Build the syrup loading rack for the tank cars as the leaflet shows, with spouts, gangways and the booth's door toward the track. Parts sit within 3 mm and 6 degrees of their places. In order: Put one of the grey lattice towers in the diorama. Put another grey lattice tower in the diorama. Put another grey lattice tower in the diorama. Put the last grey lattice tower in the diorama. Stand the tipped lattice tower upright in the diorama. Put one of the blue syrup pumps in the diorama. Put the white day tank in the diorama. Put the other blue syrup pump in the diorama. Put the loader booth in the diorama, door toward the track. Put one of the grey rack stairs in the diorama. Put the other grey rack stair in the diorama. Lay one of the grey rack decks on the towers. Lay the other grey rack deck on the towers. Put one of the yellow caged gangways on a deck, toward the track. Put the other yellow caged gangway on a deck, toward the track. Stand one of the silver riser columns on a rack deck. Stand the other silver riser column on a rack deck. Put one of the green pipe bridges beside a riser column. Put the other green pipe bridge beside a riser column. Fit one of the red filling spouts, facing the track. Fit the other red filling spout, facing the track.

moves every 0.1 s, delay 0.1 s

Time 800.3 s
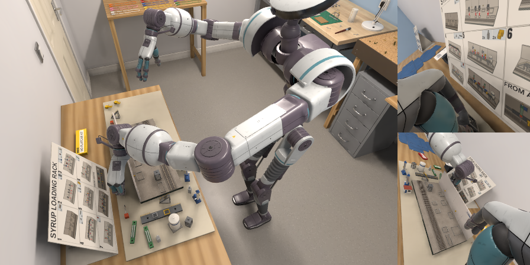C547 R438700542500600500454500411119t521486652i530630654m506630655e520694637 L411754403499600496502504600006t521462653i524425656m509446589e509673379

hold
Lm500500496
hold
Lm500500496
L500493500
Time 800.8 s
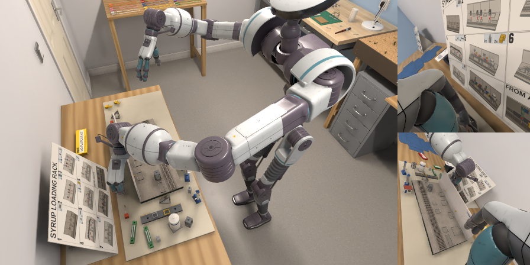C547 R438700542500600500454500411119t521486652i530630654m506630655e520694637 L411753403500600496502504600006t521462653i524426656m509446584e509672378

L500481500e499488498
L500469501m500499499e499481496
L500461501e500478495
L503457504500502500500e502478492
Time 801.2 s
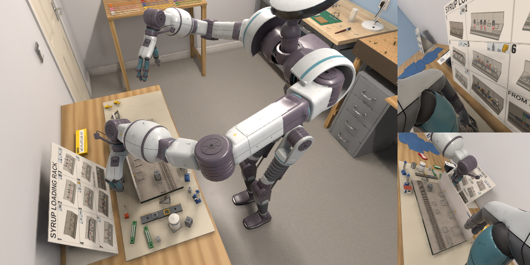C547 R438700542500600500454500411119t521486652i530630654m506630655e520694637 L411746403499600496502504600006t521462653i524426656m509446581e509668377

L504450507499505500500e504473490
L509451516498511501500e507472486
L516460527498518503500e511475482
L523474537498525504500
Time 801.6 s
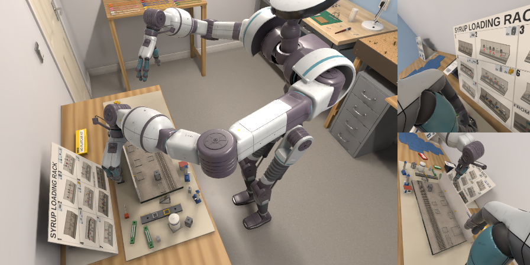C547 R438700542500600500454500411119t521486652i530630654m506630655e520694637 L413727406498600495510505599006t521462653i524426656m509445581e511657373

L526486542498529505500
L527499543498530506500
L527508543499530506500e516499482
L526513543500530506500e515501484
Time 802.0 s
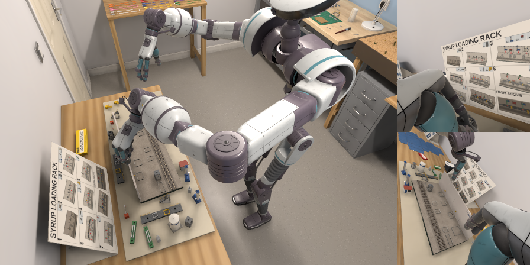C547 R438700542500600500454500411119t521486652i530630654m506630655e520694637 L422720421488599494545511589006t521462653i524426656m509445581e517653364

L526517543501529506500e515505485
L525523539501527506500e514512486
L522527535502525505500e512515488
L517531528502521504500e510518490
